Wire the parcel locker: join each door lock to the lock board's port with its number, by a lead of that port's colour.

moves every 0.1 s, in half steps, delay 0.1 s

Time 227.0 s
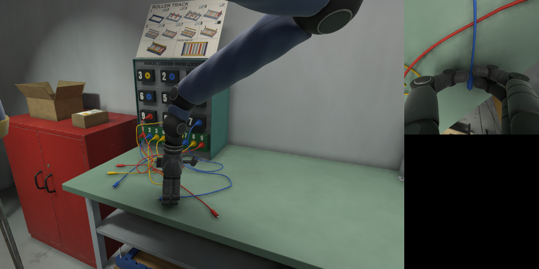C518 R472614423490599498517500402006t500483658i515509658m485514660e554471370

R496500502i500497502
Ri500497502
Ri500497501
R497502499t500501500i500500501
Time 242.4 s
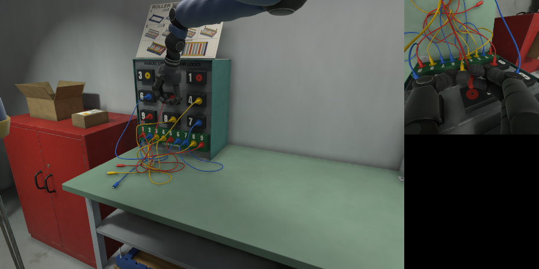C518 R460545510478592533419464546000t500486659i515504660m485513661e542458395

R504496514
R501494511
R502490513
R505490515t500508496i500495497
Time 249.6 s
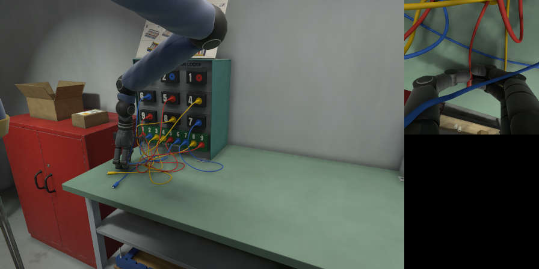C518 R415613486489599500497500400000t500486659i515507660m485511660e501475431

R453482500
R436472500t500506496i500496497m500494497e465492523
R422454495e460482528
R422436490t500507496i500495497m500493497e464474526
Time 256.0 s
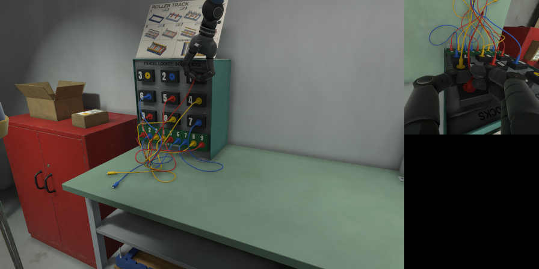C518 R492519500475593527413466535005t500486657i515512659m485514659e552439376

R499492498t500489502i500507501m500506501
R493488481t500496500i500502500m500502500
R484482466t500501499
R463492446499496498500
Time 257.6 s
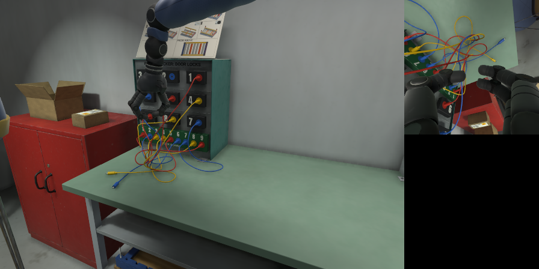C518 R444559473483598511428496430022t500477658i515522660m485521660e538452400

R416592487501424488500
R420594489501426488500e427540579
R422594490500430491500e426538573
R426592493502436495500
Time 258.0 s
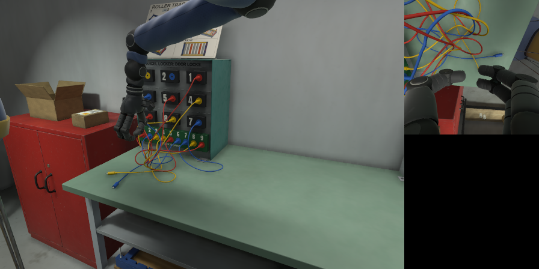C518 R427579470487599503475500403022t500477658i515522660m485521660e522460417

R434584496501448497500
R449576495501464497500
R463560497501478497500
R479540499
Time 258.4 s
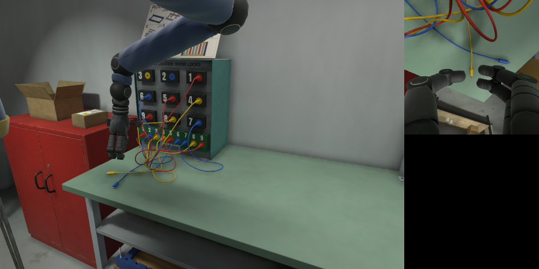C518 R415597469489599499509500400022t500477658i515522660m485521660e511469425

R490522498500498500500
hold
hold
R497498499
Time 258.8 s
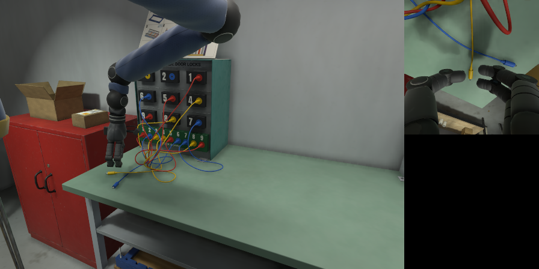C518 R413602469489599499512500401022t500477658i515522660m485521660e509471426

hold
hold
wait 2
R500498500
hold
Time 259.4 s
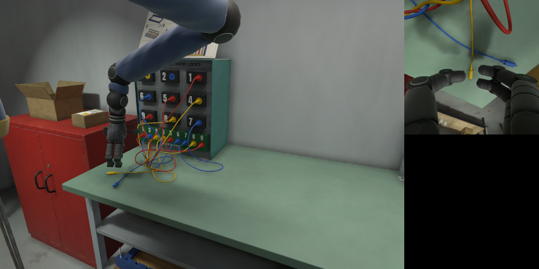C518 R413602469489599499511500401022t500477658i515522660m485521660e509472426

hold
hold
R493502499
R489508496
R485518496
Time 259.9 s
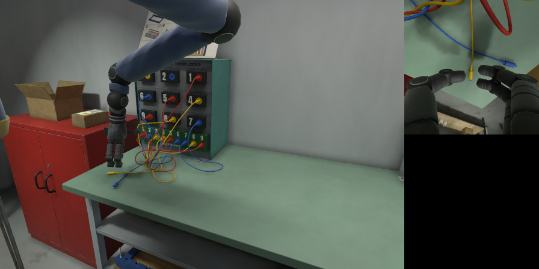C518 R413602469489599499511500401022t500477658i515522660m485521660e509472426

R484524499
R488530499
R493532499t500504500i500496500m500496500e492520502
R497528499t500505500i500495500m500495500e496516500
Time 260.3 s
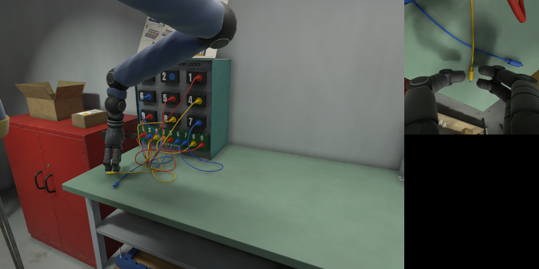C518 R411608469489599499511500401022t500477658i515522660m485521660e506477427

R502524499i500495500e498518496
R502518499t500503500i500495500m500495500e502514495
R502510499t500503500i500495500m500495500e503506496
Rt500503500i500495500m500495500
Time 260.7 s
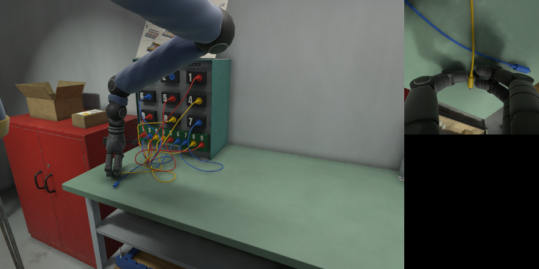C518 R411613469489599499511500401011t500482659i515516660m485516660e506479427

Rt500504500i500495500m500495500
Rt500504500i500495500m500495500
Rt500499500i500495500m500501500
Rt500503498i500498499m500497499
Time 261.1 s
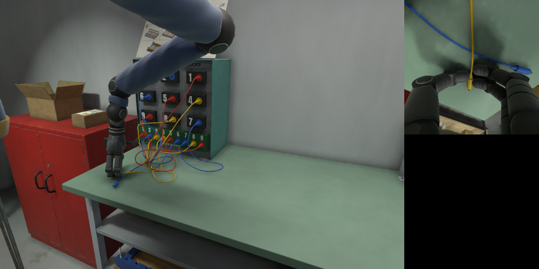C518 R411613469489599499511500401004t500485660i515510660m485511660e506479427

Rt500508495i500495497m500493497
Rt500512493i500492495m500490495
Rt500513492i500492495m500489495
Ri500492496
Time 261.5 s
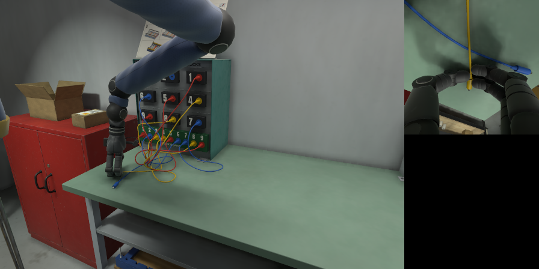C518 R411613469489599499511500401000t500486659i515507659m485511660e506479427

Rt500513492
Rt500510495i500496498m500491497
Rt500506496i500499499m500494498
R497496499t500507496
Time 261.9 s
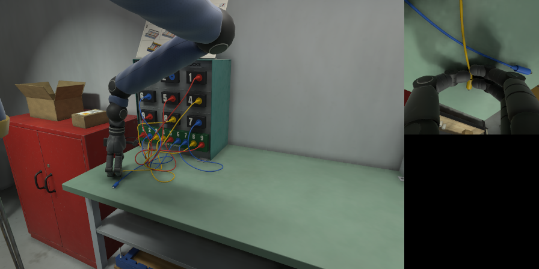C518 R411613469489599499511500401000t500486659i515505659m485511660e506479427

R497490499i500498499m500493498
R498480501
R499460503500508500500
R498438505501518502500
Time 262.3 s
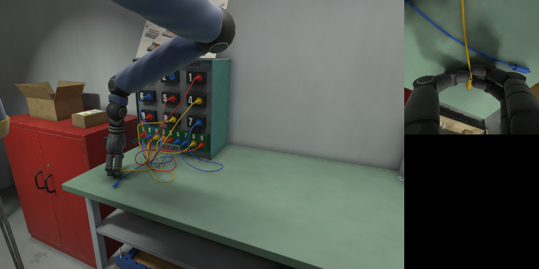C518 R411611469489599499511500401000t500486660i515506659m485510661e507477427

R501416511501534502500
R503402516502548504500m500493497
R503392521501560506500t500509495i500496498e532456483
R503386525499568507500t500510494i500495497m500491496
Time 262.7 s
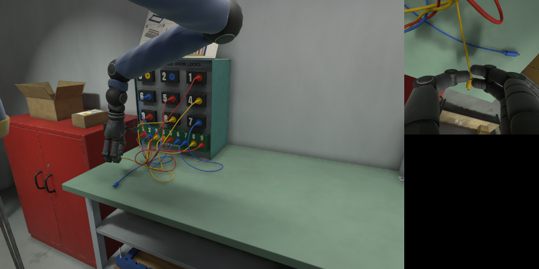C518 R412593472487599503483501401000t500486660i515506659m485510661e514468423

R504384531498572510500t500511493i500494497m500490495
R507388532498572510500t500512492i500493496m500489495
R508384536497574512500t500514491i500493495m500488494
R508386540498574514500i500493496e523458483
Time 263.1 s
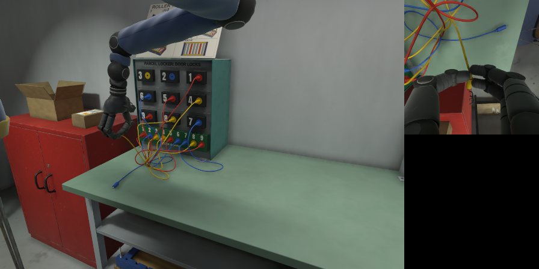C518 R414569478484598510436497423000t500486660i515505659m485510660e520460419

R510388544496574515500
R509392547494572516500
R513392551495572518500
R516396557495570518500
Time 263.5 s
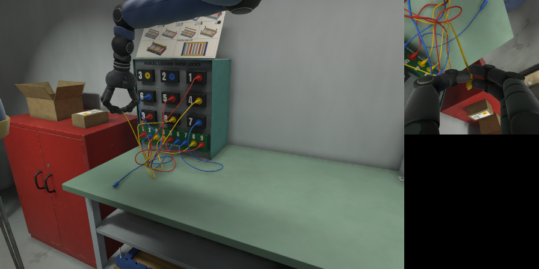C518 R416546489480596517407486467000t500486660i515505659m485510661e523452416

R518404562494568520500
R522406569494566520500
R526422574493556519500e503448496
R528438577495544513500e495440503
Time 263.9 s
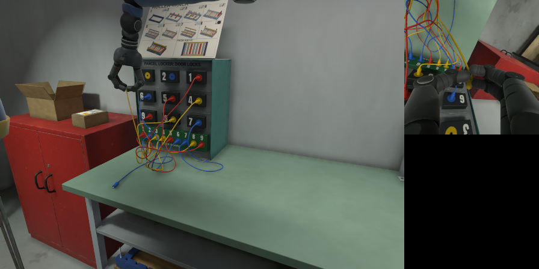C518 R421526502476594524405472515000t500486660i515505659m485510661e524444415

R527456576498532510500e490464507
R523482562498518505500e489496510
R520488546e491500509
R509498524t500513492i500494496e497502504
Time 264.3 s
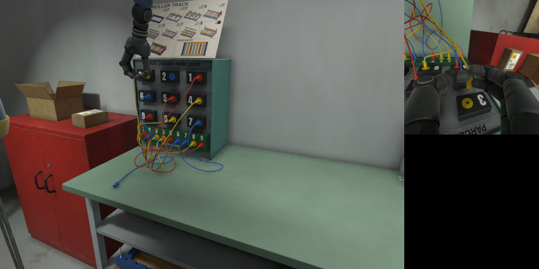C518 R427519518475593526412467534000t500486660i515505659m485510661e522439417

R502496510t500509494i500497498m500491496
R498496501502500499500t500508495i500498498m500493497
hold
Ri500498498
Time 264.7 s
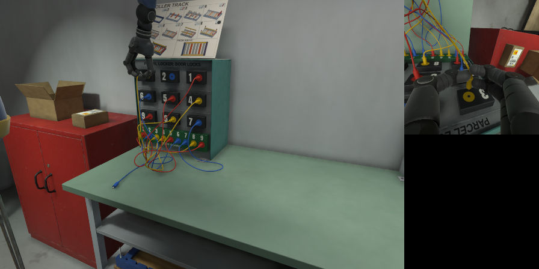C518 R428519520475593527412466534000t500486660i515505659m485510661e522439417

hold
hold
R496498500
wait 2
R498498505
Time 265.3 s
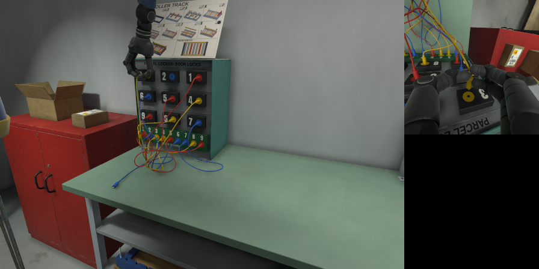C518 R428519520475593527412466534000t500486660i515506659m485511661e521439418

R502498513
R502498519
R504496522
R504496518
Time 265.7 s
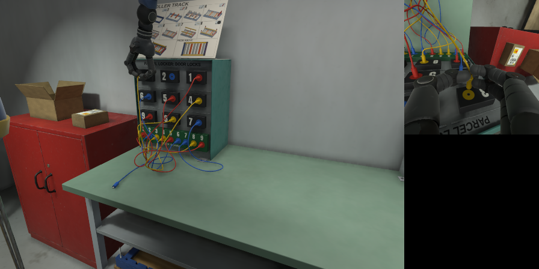C518 R429519523475593527412466534000t500486660i515506659m485511661e520439419

R504496514502500499500
R502498510
R503498512
R505496515
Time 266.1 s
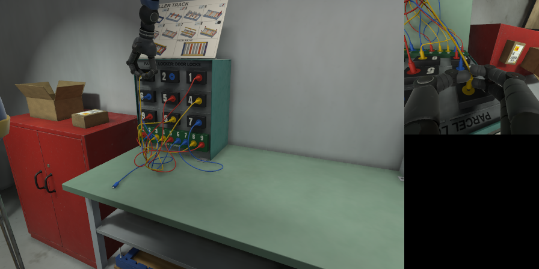C518 R430519526475593527412466534000t500486660i515506659m485511661e519439420

R508496521t500509495i500496498m500491497
R507498519t500510494i500495498m500490496
R505498515t500511493i500494497m500489495
Rt500513492i500494496
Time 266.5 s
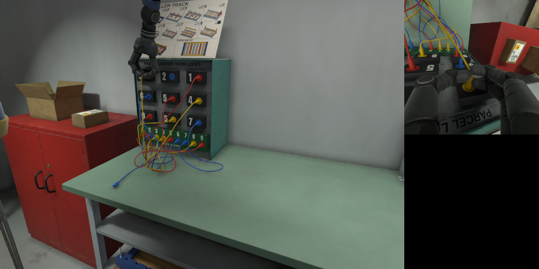C518 R431519528475593527412467533000t500486660i515505659m485510661e518439420

Rt500514491i500493496m500488494
Rm500487494
hold
R503496512
R501496506t500509493i500499497m500493496
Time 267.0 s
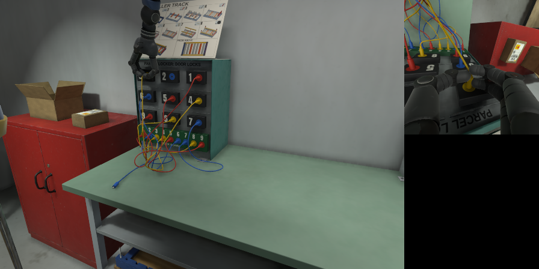C518 R431519528475593527412467534000t500486660i515504659m485511661e518439421

R500498500t500499496i500509499m500503498
R499498498t500492499i500516501m500510500
Rt500490499i500516501m500511500
Rt500490501i500512502m500509501
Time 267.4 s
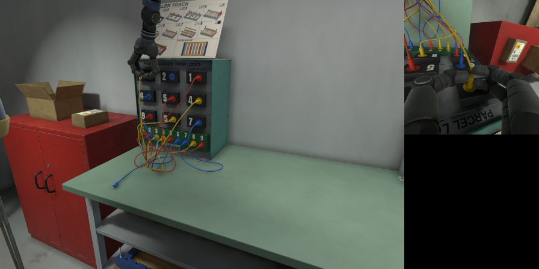C518 R432519529475593527412466534015t500480658i515517660m485518660e519439420

R495494494t500496500i500505500m500504500
R494488487i500501500m500501500
R492484477t500501500
R487486459e514494487
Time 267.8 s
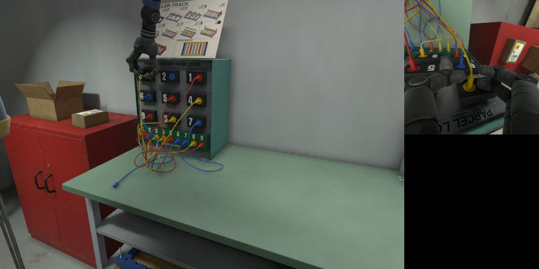C518 R431517526475593527412466534023t500476658i515522660m485522660e520438419

R483496442500498500500e523498478
R478510431500488496500
R476526427502474490500
R476536432504456485500
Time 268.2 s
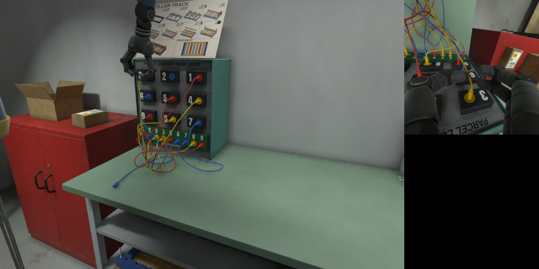C518 R428519513476593527408469525023t500477659i515522660m485522660e524438415

R478546431507438481500
R481550436509426478500
R484552439509420476500e498494501
R485556441506416475500e491492509
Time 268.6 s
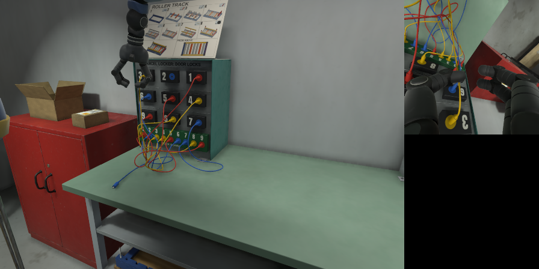C518 R424530499479595521404484475023t500477659i515522660m485522660e525438414

R486556442507416477500e489500510
R487560444506416480500e493504508
R488560446505416482500e491504509
R488562446503414483500
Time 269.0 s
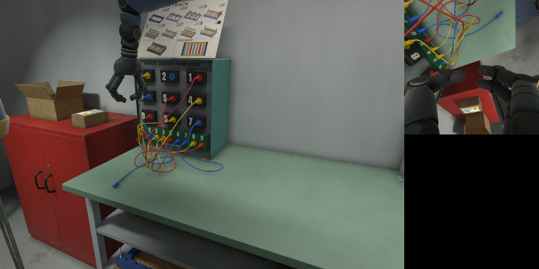C518 R422543487483598514435500424023t500477659i515522660m485522660e523437416

R489564448503414483500
R491564449502414486500
R491566449502412486500e482508518
R493564452501414488500e482506518
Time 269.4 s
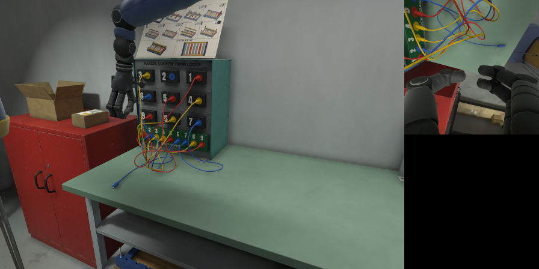C518 R421557476487599507493506400023t500477659i515522660m485522660e520439419

R493564452499412489500
R493566452498414492500
R494568454498414492500
R495570456497412495500e477516522
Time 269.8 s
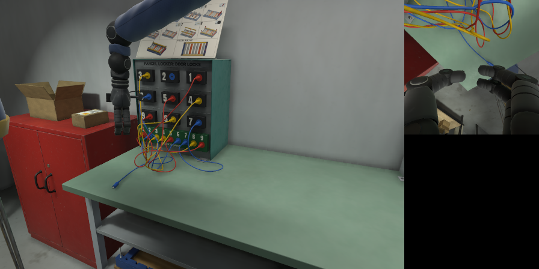C518 R420572466492600500554504416023t500477659i515522660m485522660e515442424

R495570456496412495500
R495568458495416498500
R495572461495422498500
R497566466496436500500
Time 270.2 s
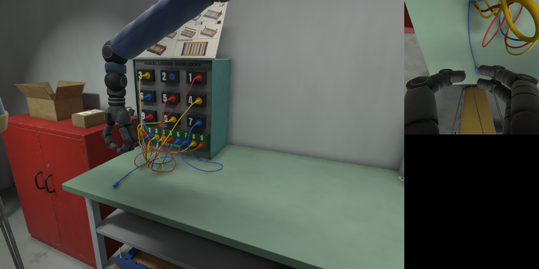C518 R420587457497600493593500463023t500477659i515522660m485522660e508447429

R499562470496452502500
R499554474496470502500
R499542483500486500500e492524506
R498528492
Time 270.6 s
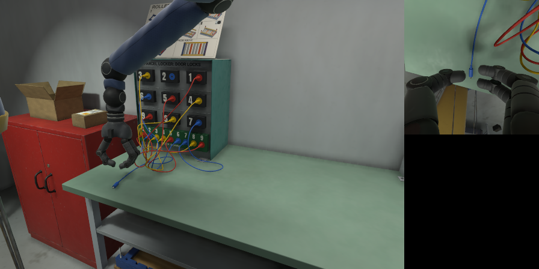C518 R420599452498599490599500487023t500477659i515522660m485522660e505453431

R498516496500500500500
hold
hold
hold
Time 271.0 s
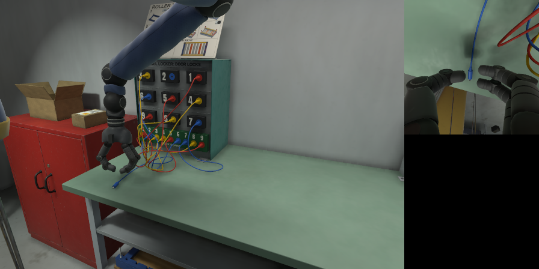C518 R420602452498599490599500487023t500477659i515522660m485522660e505454431

R497504499
R497512499
R496522497
R498528496500498500500
R497532495
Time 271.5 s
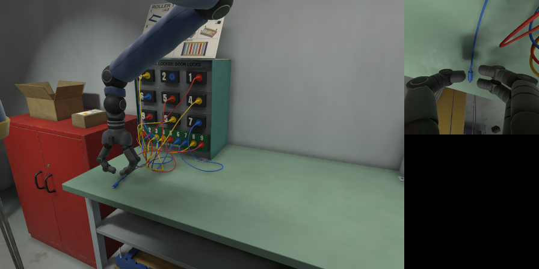C518 R420605452498599490599501487023t500477659i515522660m485522660e504458431

R497530493t500504500i500496500m500496500
R496528491t500505500i500495500m500495500
R498524490m500495500
R497516493t500503500i500495500m500495500
